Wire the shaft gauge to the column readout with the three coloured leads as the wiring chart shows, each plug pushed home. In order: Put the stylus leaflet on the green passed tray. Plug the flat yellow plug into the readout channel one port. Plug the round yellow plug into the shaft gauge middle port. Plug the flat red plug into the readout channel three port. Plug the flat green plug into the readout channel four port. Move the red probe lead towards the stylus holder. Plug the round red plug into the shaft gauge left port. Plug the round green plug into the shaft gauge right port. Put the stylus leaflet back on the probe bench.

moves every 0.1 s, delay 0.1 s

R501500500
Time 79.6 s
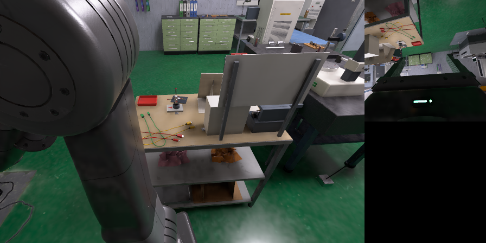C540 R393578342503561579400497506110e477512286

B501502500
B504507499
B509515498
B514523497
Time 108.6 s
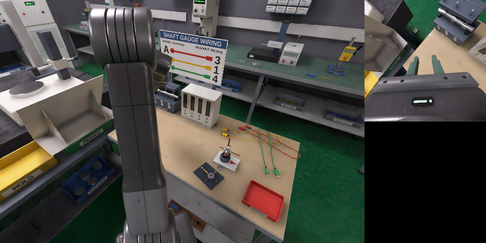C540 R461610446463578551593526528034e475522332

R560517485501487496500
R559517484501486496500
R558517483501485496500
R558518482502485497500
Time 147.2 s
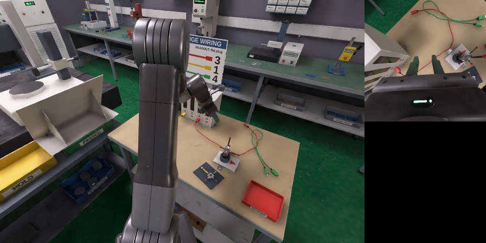C540 R544634416547587512524500403034e491527341

R544504465500527500500
R543506465500527500500
R543510465500527500500
R543512465500527499500
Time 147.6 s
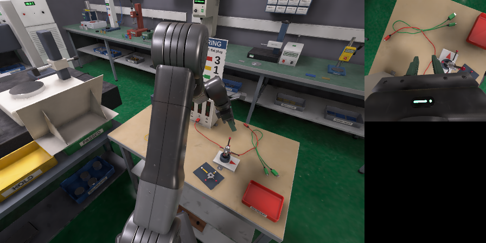C540 R563636401547588492484500401034e500530342

R543514463499527499500
R543515463499527500500
R541516464500527500500
R539517465501527499500
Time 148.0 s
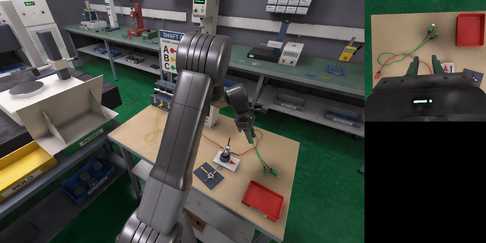C540 R582643386540588473446499416034e513535345

R534520468501525499500
R529523473500523500500
R522524479500519500500
R517522484500515500500
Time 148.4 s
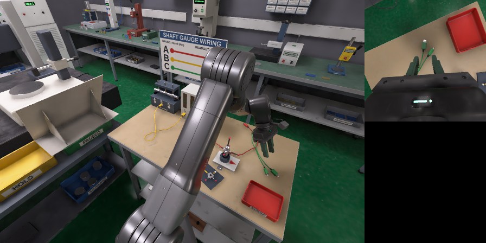C540 R597652373527588461418500442034e527544347

R511517488501511500500
R507512491500508500500
hold
R500501499500501500500
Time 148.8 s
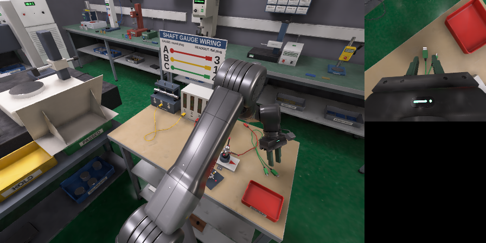C540 R603660368519588457409500458034e534551349

R499499499
hold
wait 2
R500502498500500500496
R501506496
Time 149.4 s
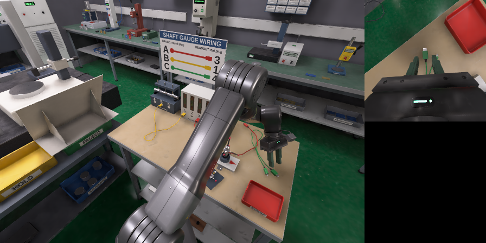C540 R603660367519588457409499459034e535551349

R502509494
R502510494
R501512495
R501513496
